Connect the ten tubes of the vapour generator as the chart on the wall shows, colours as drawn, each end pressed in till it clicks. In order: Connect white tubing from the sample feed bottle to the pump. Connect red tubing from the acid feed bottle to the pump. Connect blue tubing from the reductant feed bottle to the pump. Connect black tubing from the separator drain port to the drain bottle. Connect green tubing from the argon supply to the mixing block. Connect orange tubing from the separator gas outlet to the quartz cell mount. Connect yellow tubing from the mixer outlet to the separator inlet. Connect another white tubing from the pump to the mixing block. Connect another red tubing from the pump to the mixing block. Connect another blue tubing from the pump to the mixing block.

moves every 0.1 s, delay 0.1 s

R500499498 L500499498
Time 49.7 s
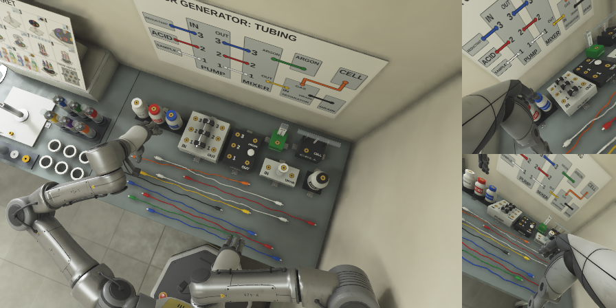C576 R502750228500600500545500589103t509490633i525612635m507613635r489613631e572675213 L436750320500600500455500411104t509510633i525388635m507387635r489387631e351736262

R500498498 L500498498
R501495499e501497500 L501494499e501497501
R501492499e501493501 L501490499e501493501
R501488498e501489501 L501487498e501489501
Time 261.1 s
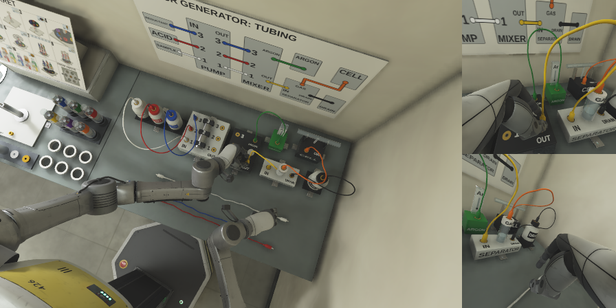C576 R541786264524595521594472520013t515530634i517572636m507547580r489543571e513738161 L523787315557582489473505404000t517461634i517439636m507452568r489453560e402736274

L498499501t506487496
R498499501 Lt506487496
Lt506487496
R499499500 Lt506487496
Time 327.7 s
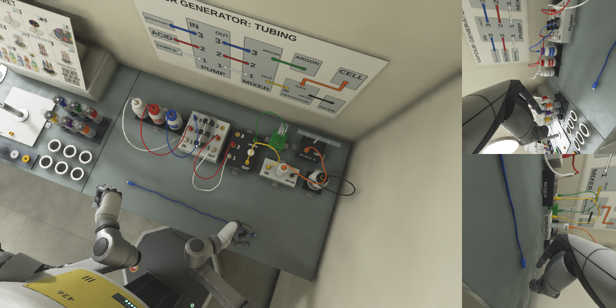C576 R524795241576558470538500593014t515530634i516572636m507547580r489543571e531738171 L398745276424557531462500408014t515471634i516428636m507453580r489457571e353745207

hold
hold
L498500499
L498501500
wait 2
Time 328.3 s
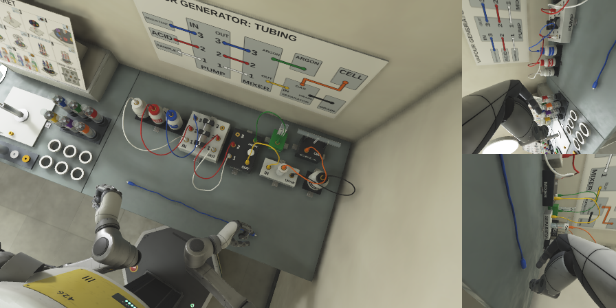C576 R524795241576558470537500593014t515530634i516572636m507547580r489543571e531738171 L398746276424557531462500408014t515471634i516428636m507453580r489457571e353745207

L499499499
hold
L500509501
L502526506
L503540511500499500500
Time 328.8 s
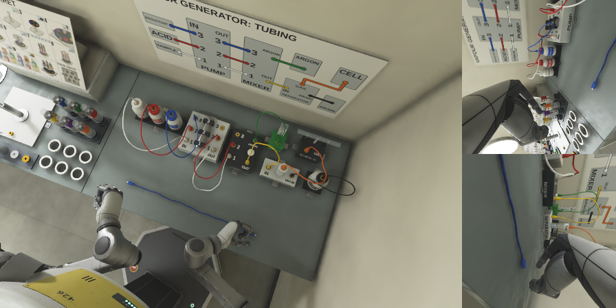C576 R524795241576558470537500593014t515530634i516572636m507547580r489543571e531738171 L399751278424557531462500408014t515471634i516428636m507453580r489457571e352745207

L504548513e495501509
L505551514e496501512
L505552514e498502512
L504551513e501503512
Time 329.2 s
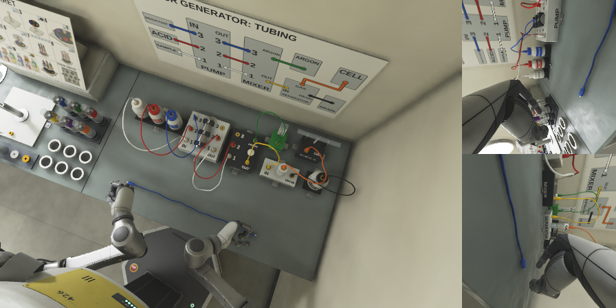C576 R524795241576558470537500593014t515530634i516572636m507547580r489543571e531738171 L401773284423556530463500407014t515471634i516428636m507453580r489457571e351745212

L504549513
L504545512
L504538510
L502525506
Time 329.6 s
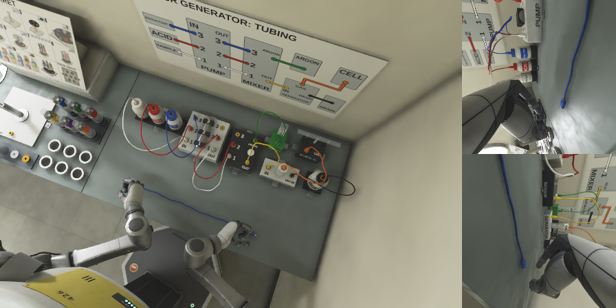C576 R524795241576558470537500593014t515530634i516572636m507547580r489543571e531738171 L403793289423556530463500407014t515471634i516428636m507453580r489457571e354747216

L501511503
hold
L499499499
hold
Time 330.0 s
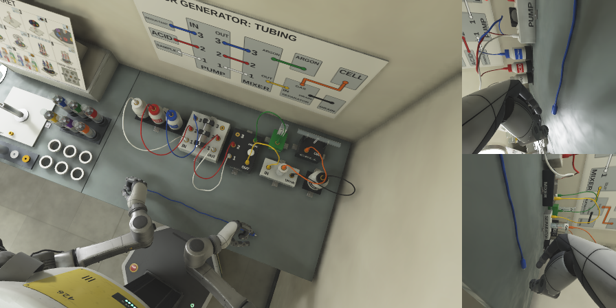C576 R524795241576558470537500593014t515530634i516572636m507547580r489543571e531738171 L403796290424557531463500407014t515471634i516428636m507453580r489457571e355747217

R499505499 L499504499500501500500
R499516500500499499500 L500514499500502500500
R499519500 L500518499
R499513500 L500513499
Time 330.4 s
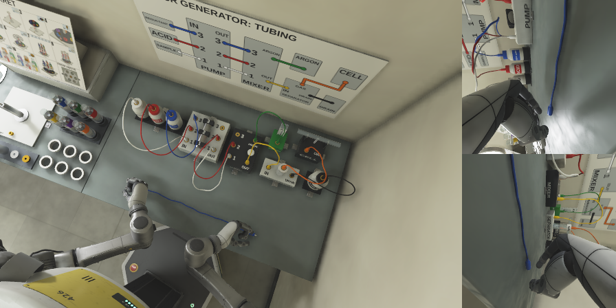C576 R524801241577557470537500593014t515530634i516572636m507547580r489543571e529740171 L403801290424557532461500408014t515471634i516428636m507453580r489457571e355748218

R499507498 L499507498
R498502496500500501500 L498503496
R498500496 L498500496
Ri500498500 L499500498i500502499
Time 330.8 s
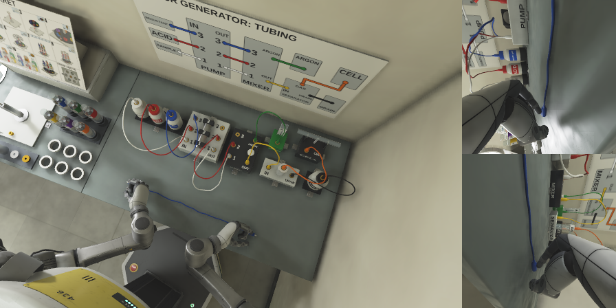C576 R523803240576558470537500593014t515530634i516573636m507547580r489543571e529740171 L403802289424557532461500408015t515471634i516427636m507453580r489457571e355748217

R500498500 L500498500
R501494501 L500494501
R502495504i500498499 L502494504i500501500
R503500510 L505500510e504502511
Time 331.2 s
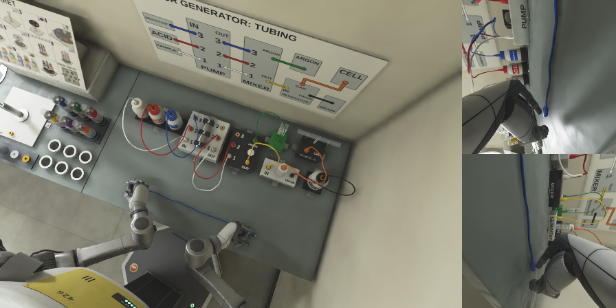C576 R524801241576558470537500593013t515529635i516571636m507547580r489543571e529740171 L404801290425557532461500408014t515471634i516429635m507453580r489457571e355748217

R503505512i500500499 L506505512i500500501
R502507508i500501501 L504507508
R500507503i500501501 L501508502
R499506500 L500507499
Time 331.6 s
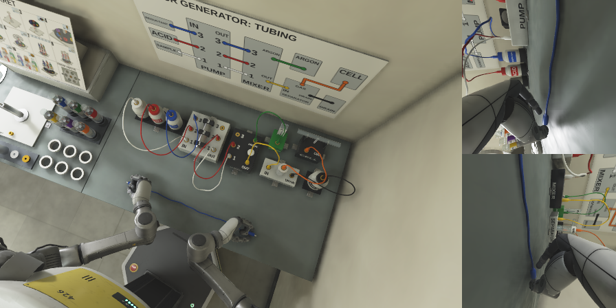C576 R525804245576557470537500593014t515530635i516572636m507547580r489543571e528740174 L405804294424557532461500408014t515471634i516428636m507453580r489457571e358749221

R499504499e501500504 L499505499i500500499
hold
R500501500
hold
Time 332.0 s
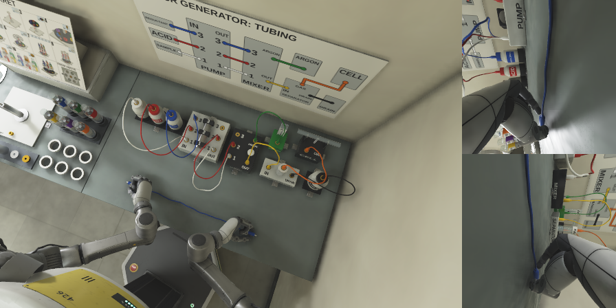C576 R525805245576557470537500593014t515529635i516572636m507547580r489543571e528740175 L405805294424557532461500408014t515471634i516428635m507453580r489457571e358749222

Rt501505500i501495500 Lt500498500i500503500
Rt501506500i501494500 Lt500496500i500504500
Rt501507500i501493500
Rt501507499i501492499 Lt501496500i501505500
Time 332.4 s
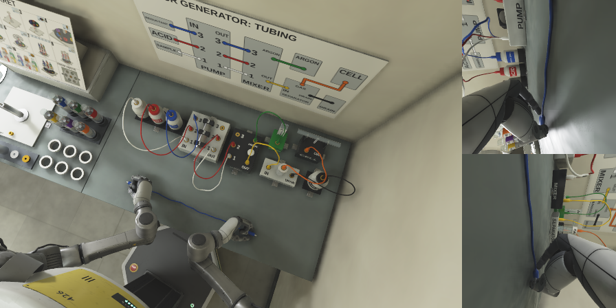C576 R525805245576557470537500593010t515532635i516569636m507547580r489543571e528740175 L405805294424557532461500408011t515468634i516430635m507453580r489457571e358749222

Rt501508499i501491499 Li501505500
Ri501491499 Lt501496500i501506500
Rt501506499i501492499 Li501507499
Rt501506499i501491499 Lt501497500i501508499
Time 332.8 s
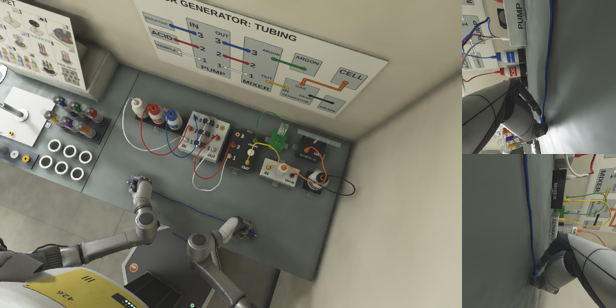C576 R525805245576557470537500593002t516537635i517564637m507547580r489543571e528740175 L406805294424557532461500408006t516465634i516433636m507453580r489457571e358749222

Rt500502499i501493499 Lt501496500i501508499
Rt501510497i502487496m500500499r500500499
Rt502519493i504479491m500500496r500500497 Lt501496500i501507499
Rt503525490i505473487 Lt501495500i501508499
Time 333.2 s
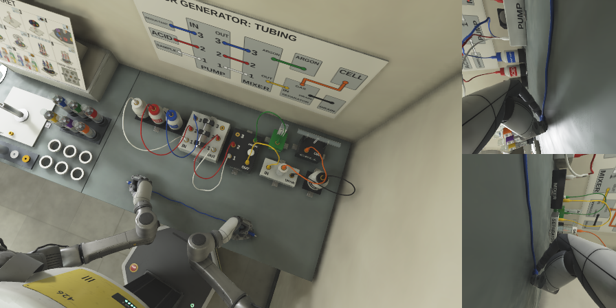C576 R525805245576557470537499593000t517538634i517562637m507547579r489543570e528740175 L406805294424557532461500408002t516463635i517436636m507453580r489457571e358749222

Rt502524491m500500497r500500497 Lt501492497i502511496m500500499
R499502497t502523491i505473488m500500497r500500497 Lt502483493i504519492m500500496r500500497
Rt502523491m500500497r500500497 Lt503476490i505525488
Rt502523491m500500497r500500497 Lt502477491m500500497r500500497
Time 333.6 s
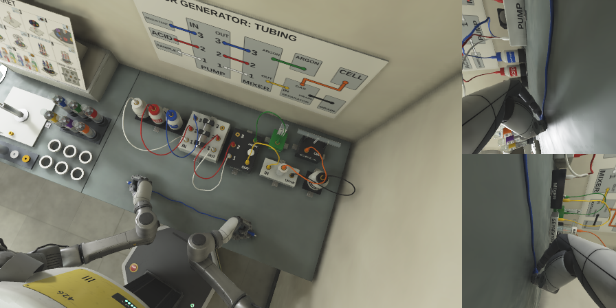C576 R525805245576557470537499593000t517540634i517562636m507548574r489543566e528740175 L405805294424557532461500408000t517461634i518438636m507453577r489457569e358749222

R499500498t502523491m500500497r500501497 L499499498t502478492m500500497r500500497
R499495498t502523491m500500497r500501497 L500494498t502478491m500500497r500500497
R498488499t502523491m500500497r500501497 L500487499t502481493i504521491m500500497r500500497
R498480500t501517494i503480492m500500497r500501497 L501480499t501488496i503514495m500500497r500499497
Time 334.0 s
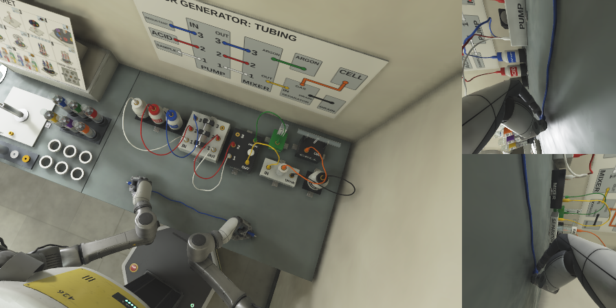C576 R525803245576558470537500593000t517539634i517561636m507548571r489544563e529740175 L406802294424557532461500408000t517461634i518439636m507452574r489457565e357749221

R498482500t500510497i502486495m500500497 L501482498t501491497i502511496m500500497r500499497
R499490499t501510497m500501497r500501499 L500491499t501491497m500500497r500499497
Rt501511497r500502499 Lt501490497m500500497r500499498
Rt501512496 Lt501490497i501511496m500500497
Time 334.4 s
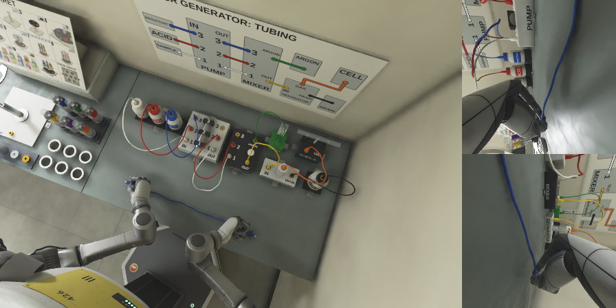C576 R524798245576558470537500593001t516538634i517561636m507549568r489546560e530739174 L406798293425557532461500408000t517462634i518439636m507452570r489455562e357749220

Rt501512496 Lt501489497m500499498r500498499
Rt501512496i502487495 Lt501489497
Rt501512496
R499500500t501512496
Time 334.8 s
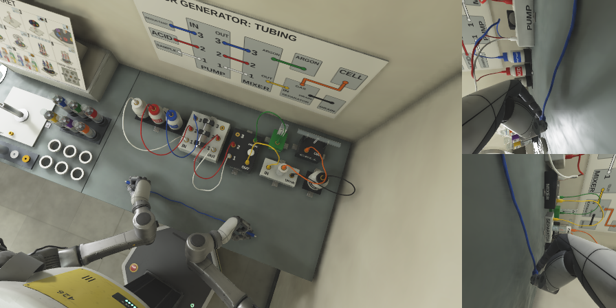C576 R524798245576558470537500593001t516538634i517561636m507549567r489547560e530739174 L406798293424557532461500408001t516462634i518439636m507451568r489454561e357748220

Rt501513497i502487496
Rt501513497
Rt501512497
Rt501512496
R499498499 L499498499
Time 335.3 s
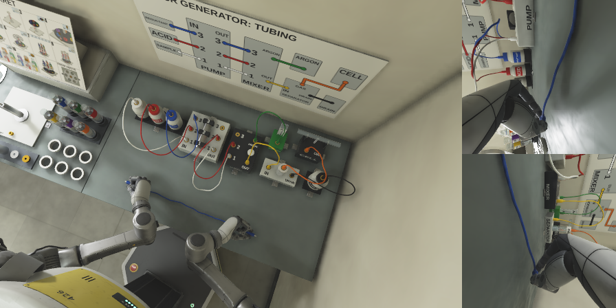C576 R524798245576558470537500593001t516538635i517561636m507549567r489547560e530739174 L406798293424557532461500408001t516462634i518439636m507451568r489454561e357748220

R499492500 L499492499
R497484501500500501500e500500496 L498485501499501499500
R494476504501499503500e497501492 L497477503498501497500
R490471509503498505500e494503490 L497470506498502494500
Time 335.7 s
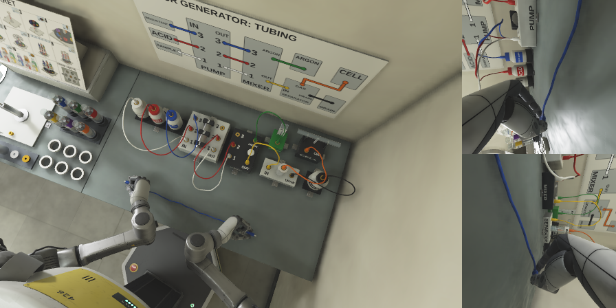C576 R524794246575559470536501593001t516538635i517561636m507549567r489547560e530739172 L406794294425559532460499408001t516462634i518439636m507451568r489454561e355748219

R487467517505497510500t501514496i502486495e493504494 L500462512496503490500t502486496i502513496
R484466524506496514500t502516495i503483494 L504457517494504486500t502484494i502515494
R485468529506495516500t501513496i502486495 L509454520494504484500t503482494i503518493e497500513
R487471531507495516500t501512496i502487495 L513453520494504484500t503480492i503521491e504502518
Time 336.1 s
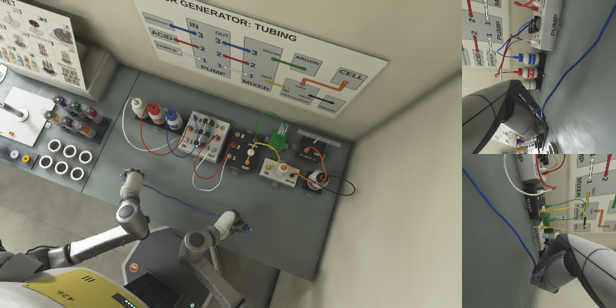C576 R517780254565573479532500595000t516538635i517561636m507549567r489547560e529740172 L407777300438573530456500410000t517461634i517439636m507451568r489454561e352747222

R490473532507496516500t501512496 L517454520494504484500t503478491i504523490e513505521
R491474532508497516500t501512496 L519457520494504483500t503477491e520506524
R492475531510498516500t501513496 L521460520494503484500t503477491i504524490e524506527
R494476529512499515500 L522465519494503484500t503478491i503524489e525504530
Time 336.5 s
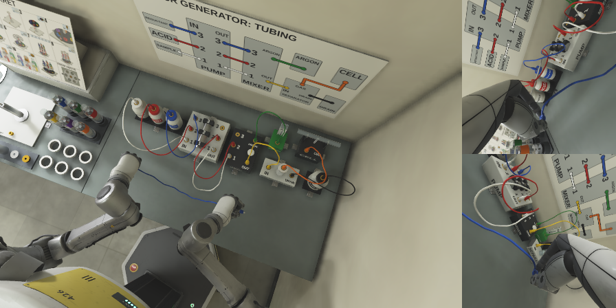C576 R512770269546588490527496596001t516538634i517561636m507549567r489547560e530739178 L416759309460588525451503413000t517461634i519439636m507451568r489454561e359750232

R496478527513502513500t501514496i502486495 L522473518495502485500e515501535
R498480526514504512500t502516495i503484494 L522481517496501486500t503481493i500521491m500500499e511499533
R498484525515505512500t501514496i502486495 L522488516496500486500t503488496i501513495r499500499e514500522
R499488525514506512500t501514495 L524492516496500486500t503490497i502510497e516500516
